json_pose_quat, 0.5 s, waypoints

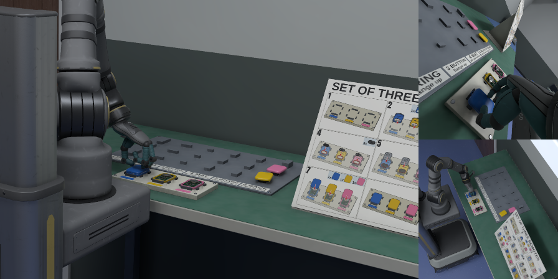R 320 32 19, 0 1 -100, 0 -100 -1, 11, tips 14 22 90, 15 54 91, 5 37 63. Base. Camera -993 -824 503, 86 44 -25, 47 -88 6
{"arm": {"position": [0.320, 0.032, 0.019], "rotation": [0.003, -1.000, 0.001, 0.000], "gripper": 0.011, "thumb": [0.014, 0.022, 0.090], "index": [0.015, 0.054, 0.091], "middle": [0.005, 0.037, 0.063]}, "base": [0.000, 0.000, 0.000]}

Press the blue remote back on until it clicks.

{"arm": {"position": [0.320, 0.033, 0.007], "gripper": 0.009, "thumb": [0.014, 0.024, 0.091], "index": [0.014, 0.055, 0.092], "middle": [0.005, 0.037, 0.062]}}
